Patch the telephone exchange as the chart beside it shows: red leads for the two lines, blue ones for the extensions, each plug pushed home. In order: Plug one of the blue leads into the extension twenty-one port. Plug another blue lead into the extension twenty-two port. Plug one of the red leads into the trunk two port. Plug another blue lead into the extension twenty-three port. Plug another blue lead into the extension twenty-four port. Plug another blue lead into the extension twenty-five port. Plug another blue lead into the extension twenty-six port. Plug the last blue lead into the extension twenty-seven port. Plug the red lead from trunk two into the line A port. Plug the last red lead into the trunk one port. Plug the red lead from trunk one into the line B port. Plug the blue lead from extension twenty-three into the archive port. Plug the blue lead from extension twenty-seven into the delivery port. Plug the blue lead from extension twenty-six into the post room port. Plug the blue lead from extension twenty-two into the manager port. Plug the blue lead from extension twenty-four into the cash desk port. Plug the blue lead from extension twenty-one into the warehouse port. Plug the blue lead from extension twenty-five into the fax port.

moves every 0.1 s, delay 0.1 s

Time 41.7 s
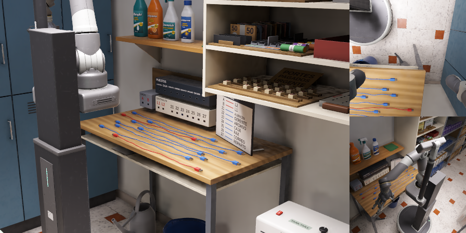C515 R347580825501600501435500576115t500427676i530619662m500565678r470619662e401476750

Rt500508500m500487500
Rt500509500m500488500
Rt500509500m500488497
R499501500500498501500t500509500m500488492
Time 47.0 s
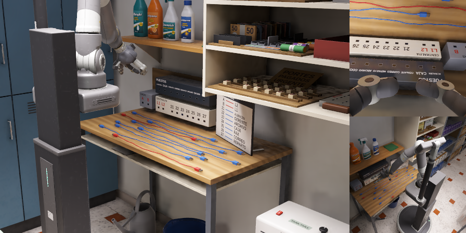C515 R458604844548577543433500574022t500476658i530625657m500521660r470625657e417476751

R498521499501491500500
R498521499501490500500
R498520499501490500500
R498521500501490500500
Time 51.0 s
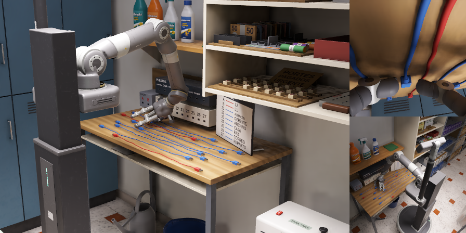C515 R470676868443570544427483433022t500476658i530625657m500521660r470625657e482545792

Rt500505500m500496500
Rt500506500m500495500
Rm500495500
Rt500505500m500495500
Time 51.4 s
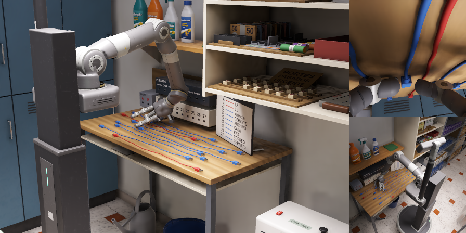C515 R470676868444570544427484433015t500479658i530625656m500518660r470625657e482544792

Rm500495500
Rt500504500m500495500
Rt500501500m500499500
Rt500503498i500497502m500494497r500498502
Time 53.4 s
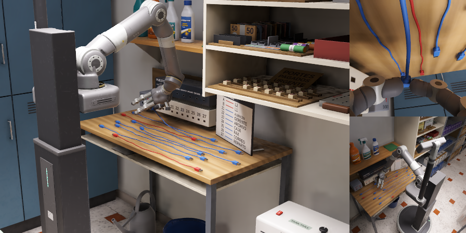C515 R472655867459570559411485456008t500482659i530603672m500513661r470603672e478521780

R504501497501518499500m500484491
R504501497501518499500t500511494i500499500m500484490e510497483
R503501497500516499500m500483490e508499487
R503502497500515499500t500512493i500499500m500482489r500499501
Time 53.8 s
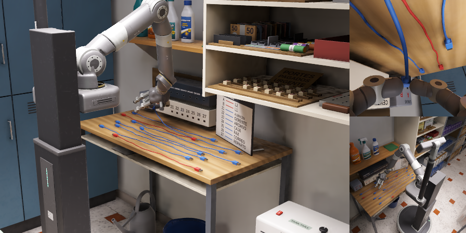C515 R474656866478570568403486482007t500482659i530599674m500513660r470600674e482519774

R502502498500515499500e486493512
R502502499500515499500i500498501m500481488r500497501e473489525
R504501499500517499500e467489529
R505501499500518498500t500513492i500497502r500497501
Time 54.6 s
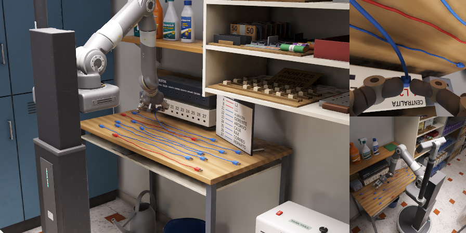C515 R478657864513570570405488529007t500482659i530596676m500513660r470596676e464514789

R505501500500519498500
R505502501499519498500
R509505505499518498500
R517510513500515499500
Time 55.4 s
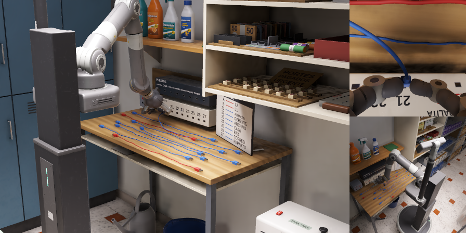C515 R489664870544570556427492568007t500482659i530595676m500513660r470595676e448521804

Rt500512493i500499500m500482489r500499501
Rt500509495i500498501m500487493r500498501
Rt500506496m500490495
hold
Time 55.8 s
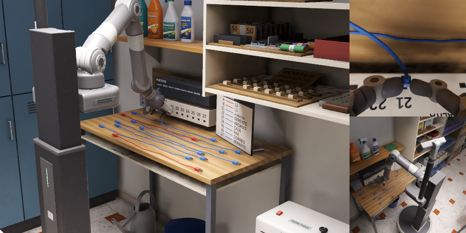C515 R490664871544570556427492567007t500482659i530594677m500513661r470594676e448521805

R502499501501499501500
R503499502501499502500i500501499r500501500
R504499502501499502500
R503499503501499502500
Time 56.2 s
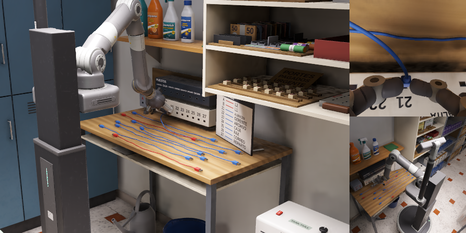C515 R490664871543570557426490567007t500482658i530593677m500513661r470594677e450521804

R503500503
R504500503
R504500503
R504499503m500489494
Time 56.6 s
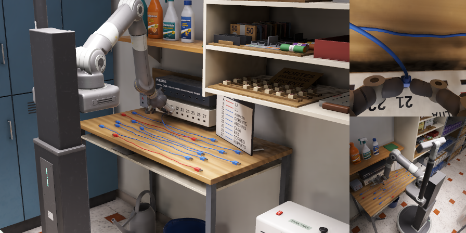C515 R492664872541570558426488566007t500482658i530594676m500513661r470595677e452521803

R504499503t500508496m500487493
Rt500509495m500485491
Rt500510494m500484490
R501500501t500511494m500482489
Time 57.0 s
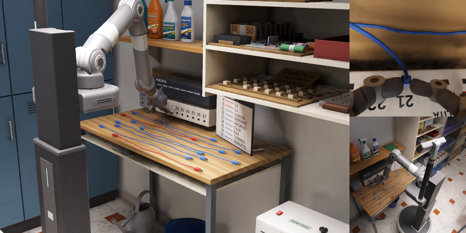C515 R493664873541570558426488566007t500482658i530594676m500513661r470595677e452522803

Rt500512493m500480487
R503500503
R505500505
R507500506e505502499
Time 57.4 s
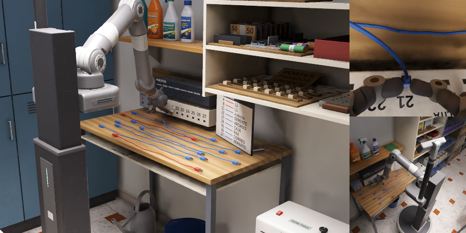C515 R493664873541571558426488566007t500482658i530594676m500513661r470595677e452522803

R509500507
R510499508
R509500508
hold
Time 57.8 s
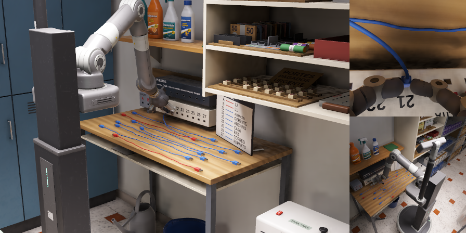C515 R494664874540571558426488566008t500482658i530594676m500513660r470595677e453522803

hold
R506500505t500507497m500488494
R504500503t500501500m500498500
R502500502t500498500m500501500
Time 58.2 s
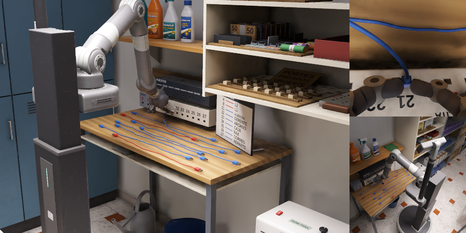C515 R494664874541571558426488566008t500482658i530594676m500513660r470595677e453522803

R502500501t500497500m500503500
R501500500t500495500m500504500
R498499498500500500500t500494500i500507497m500508500r500506497
R492493493t500496500i500516491r500515492
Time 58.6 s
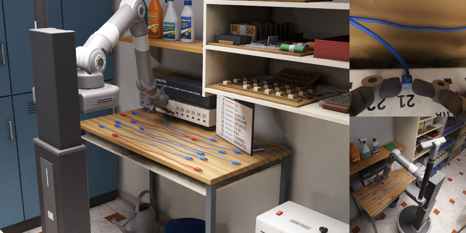C515 R494664874541570558426488566014t500479658i530595676m500516660r470595676e453522803

R484486488i500517491r500518489
R474480484500498500500i500516490r500517489
R465479482500494500500i500514490r500515489
R458483485503490501500i500512491r500512491e499481485
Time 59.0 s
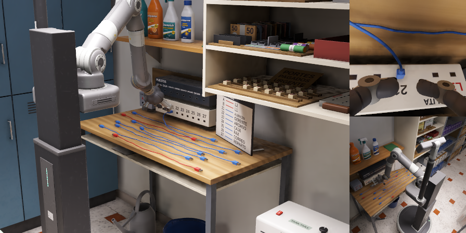C515 R485657869539570560424488564022t500476657i530614666m500522660r470614665e450516800

R454489490506487502500i500509493e508491487
R455494496509486502500m500499500e515501492
R457498500510485503500r500501499
R463501505511485504500
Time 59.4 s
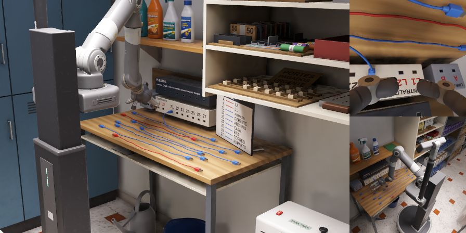C515 R463652865522563574413480544022t500476658i530625657m500522660r470624658e453512794

R471502510512485505500
R479504519511485506500r500502498
R487505528510484506500
R496508538506482505500
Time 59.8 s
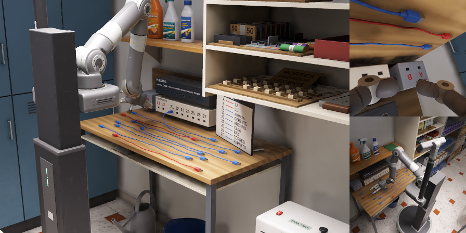C515 R453653872503553585408469523022t500476658i530625657m500521660r470623659e461518795

R504509543502482503500
R509508537496484499500
R508506528491486494500
R506504523488489491500
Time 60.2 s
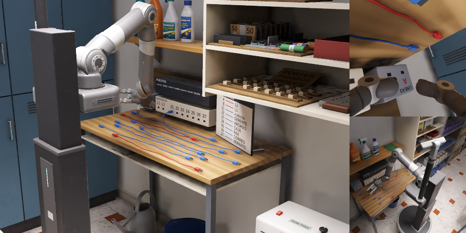C515 R454656888482554582405468500022t500476658i530625657m500521660r470623659e467526796

R504504520487491490500
R503505520487491489500
R500508522488492489500e480502514
R496515525492493491500e483513518
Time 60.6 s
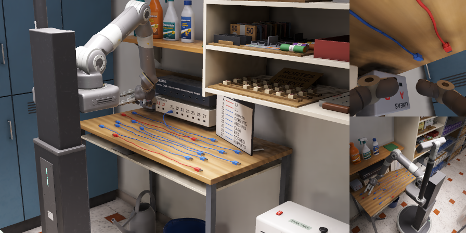C515 R455660898481572567402484489022t500476658i530625657m500521660r470623659e457525802

R491521527495494495500e490523519
R490521520497497498500
R491515511499499499500
R494507504
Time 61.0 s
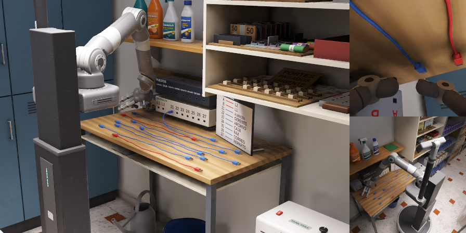C515 R451668907481576562402488484022t500476658i530625657m500521660r470623659e454534809

R498502501
R500500500
hold
R499501500
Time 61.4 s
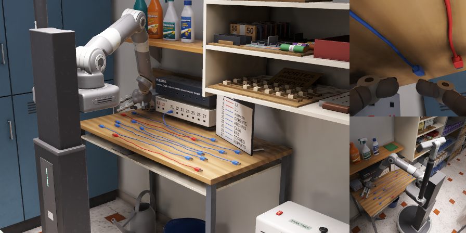C515 R451669907481576562402488484022t500476658i530625657m500521660r470623659e454535809

R499509499500501500500
R499518498500502500500
R499520499
R499517500500501500500
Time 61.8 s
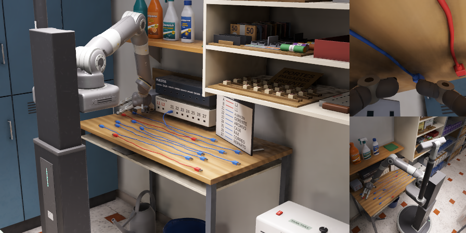C515 R450675907482576562402488486022t500476658i530625657m500521660r470623659e454539811

R500509500
hold
R500501499t500500501
hold
Rt500504501m500496500r500502498
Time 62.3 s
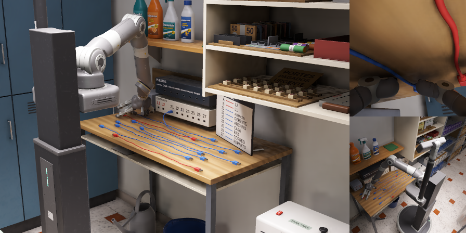C515 R450677907482576562402488486021t500476657i530625657m500521660r470623659e453541812

Rt500505501m500495500
Rm500495500
Rt500504500m500495500
Rt500503500m500495500
Rt500503500m500495500
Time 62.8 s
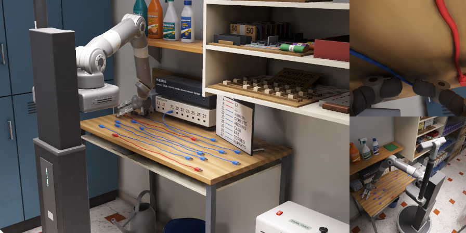C515 R450677907482576562402488486010t500481658i530625657m500515660r470622659e453541812

Rt500503500m500495500
Rt500504500m500495500
Rt500504500m500495500
Rt500504500m500495500
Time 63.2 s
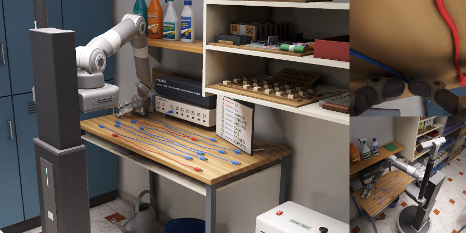C515 R450677907482576562402488486002t500484658i530625657m500510660r470622659e453541812

Rt500504500m500495500
Rt500504500m500495499
Rt500505500
Rt500502500m500498499
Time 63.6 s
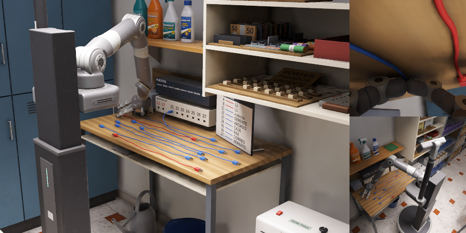C515 R450677907482576562402488486000t500487658i530625657m500507661r470622659e453541812

Rt500503497i500499501m500492495r500501499
Rt500507495i500495504m500487491r500498502
R500500500500500503500t500509494i500491507m500483489r500494505
R501497500500500507500i500492507r500492507
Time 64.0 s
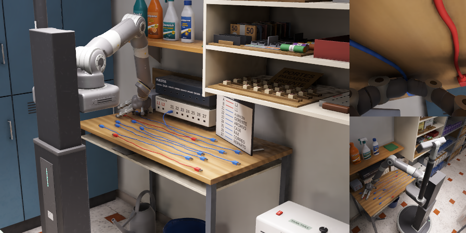C515 R450677907482576562402488486000t500488658i530622660m500506661r470620661e455541811

R501494500499499510500i500492506r500491506
R500492498498497512500t500508495i500492506m500485491r500493505
R495493494498494510500i500492505m500487492r500493505
R492495490499490505500i500492505m500486491r500492505
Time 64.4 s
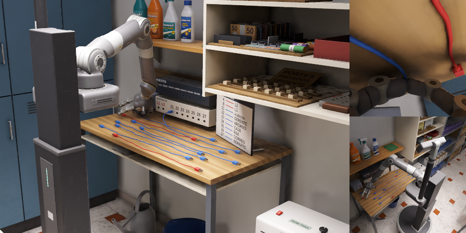C515 R450675907471574560404475485000t500488658i530613667m500506662r470611668e460543809

R489496488500487501500i500492505m500487491r500495503
R489496487500486500500i500492505m500485491r500499500
R489497487500486500500t500509494m500484489r500498501
R490498488500487500500r500496502
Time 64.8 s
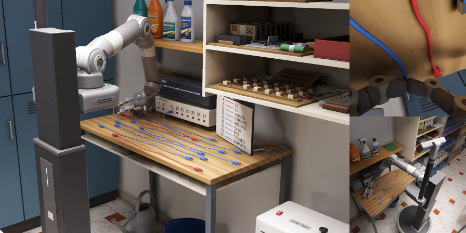C515 R445673901458573553410471469000t500488658i530603673m500506662r470604672e459542809

R492501490500489500500t500510494
R494506493500492500500r500496502
R496508496500495501500r500497501
Rt500507496m500487492r500497501
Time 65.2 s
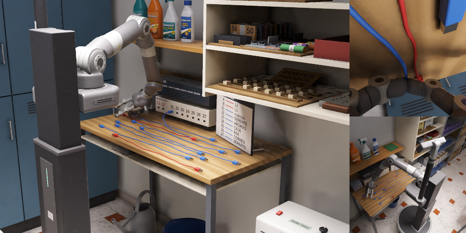C515 R441674897450573546416471454000t500488658i530600675m500506662r470601674e459543810

Rt500505497i500499500m500491494r500497501
Rr500496502
hold
Rr500498501
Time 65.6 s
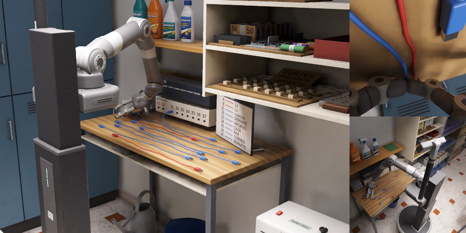C515 R441675896449573545417471453000t500488659i530599675m500506662r470596676e459544810

Rt500500498i500507496m500498496r500508496
Rt500493499i500516490m500508498r500520488
Rt500489500i500521486m500515499r500521487
Rt500489500i500518487r500516489
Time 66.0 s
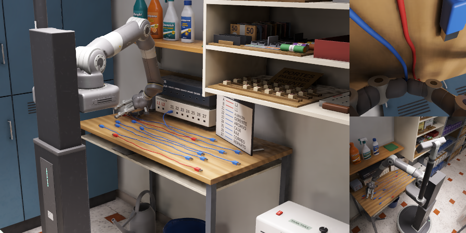C515 R441675896449573545417471453000t500487657i530605671m500507660r470603673e459544810

Rt500493500i500512490r500513490
Rt500497500r500509493
hold
Rr500503498
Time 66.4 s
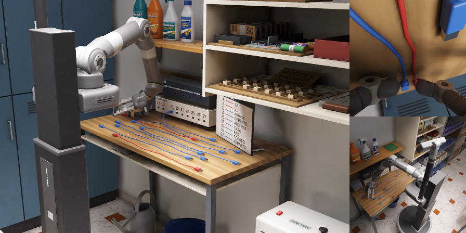C515 R441675896449573545417471453021t500477657i530623658m500521661r470622659e459544810

hold
R500498500
R500489501500499499500
R500482503501498499500
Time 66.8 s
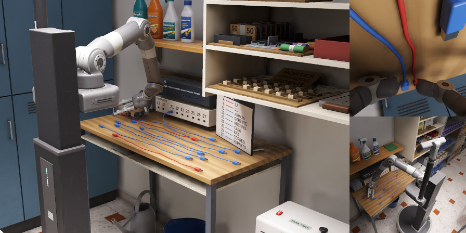C515 R441674896449573545417471453022t500476658i530624657m500521661r470624658e459542810

R498486508505495497500
R497494513507492496500
R497497515508491496500
R497498513508491497500
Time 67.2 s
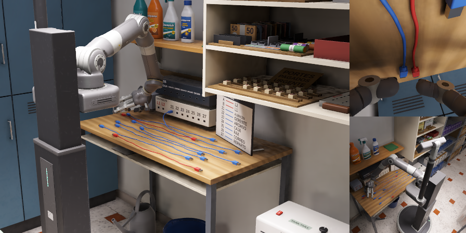C515 R440669900448572546419477445022t500476658i530624657m500521661r470624658e458541810

R497499509506494498500
R499499506504496498500
R500499504
R500500501
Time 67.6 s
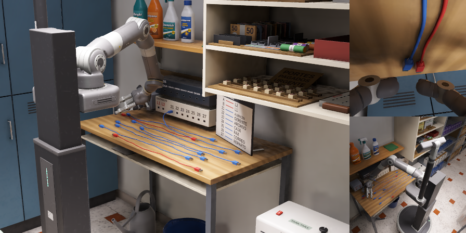C515 R439668904446570547425486435022t500476658i530624657m500521661r470624658e458544811

hold
hold
R495506499500502500500
R492513498500503500500
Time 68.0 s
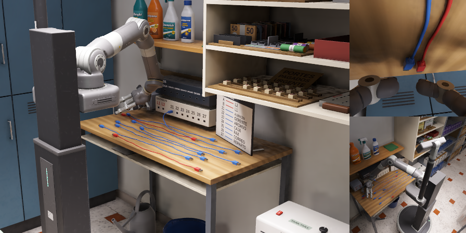C515 R439669905447570548424486436022t500476658i530624657m500521661r470624658e458545811

R492516498500503500500
R495514499
R498511500500501500500
R500509500
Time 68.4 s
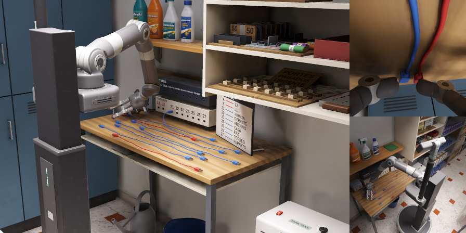C515 R436675904448570549423486438022t500476658i530624657m500521661r470624658e458548812

R500506500
hold
hold
Rt500504500m500495499
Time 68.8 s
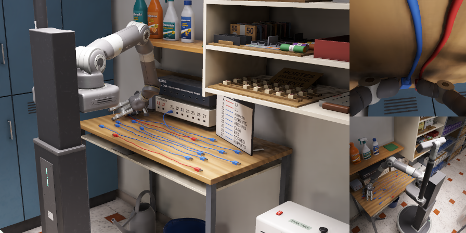C515 R436677904448570549423486438021t500477658i530624657m500521661r470624658e458550812

Rt500505500
Rm500495499
Rt500504500m500495500
Rm500495500
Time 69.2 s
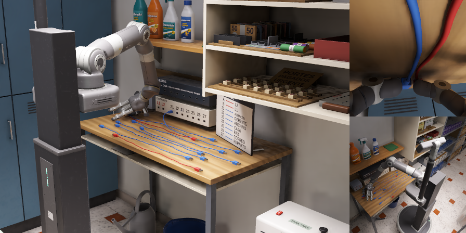C515 R436677904448570549423486438012t500481657i530624657m500516660r470624658e458550812

Rt500503500m500495500
Rt500503500m500495500
Rt500501499i500500501m500497498
Rt500506497i500497503m500489494r500498502
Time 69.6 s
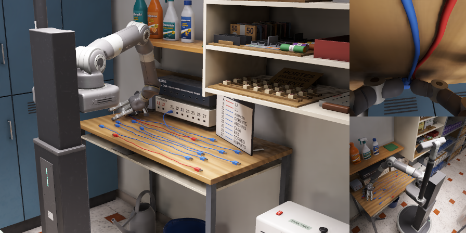C515 R436677904448570549423486438008t500483658i530625656m500514661r470624658e458550812

Rt500511494i500493506m500482489r500494505
Rt500509495i500493506m500485491r500490508
Rt500510495i500492506m500484491r500491507
Rt500511493i500492506m500482489r500492506
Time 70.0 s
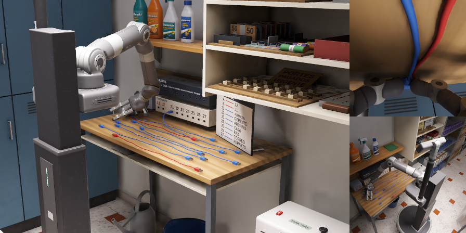C515 R436677904448570549423486438008t500483658i530619662m500513660r470615665e458550812

Rt500512493i500492506m500480488r500492505
Ri500492506r500492505
Ri500492505r500493504
Rt500513492i500492505m500480488r500493504
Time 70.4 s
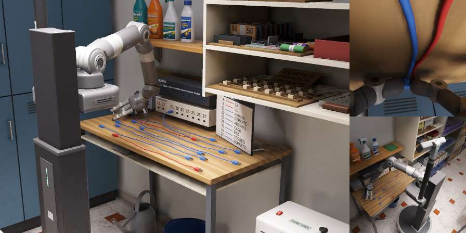C515 R436677904448570549423485438007t500482659i530616664m500513660r470607670e458550812

R501497500i500492505r500493504
R501489500
R501483501i500492505r500496502e502486495
R500483501t500512493i500492505m500482489r500497501
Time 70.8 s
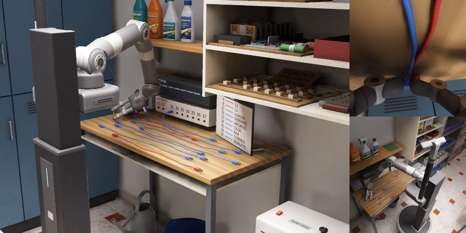C515 R436674904448570549423486438007t500482659i530608669m500513660r470600674e458548812

R500488500t500508495i500492505m500487493r500497501
Rt500507496i500492504m500490495r500497501
R500498500i500492504r500497501
hold
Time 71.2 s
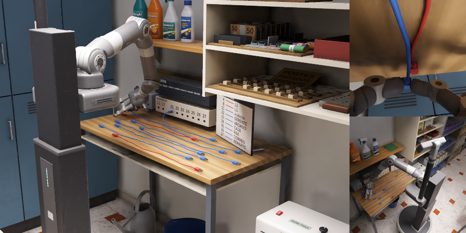C515 R436670904448570549422486438007t500482659i530599674m500513661r470596676e458544810

Ri500496502
hold
hold
R501495499500504500500
R502488497500508500500
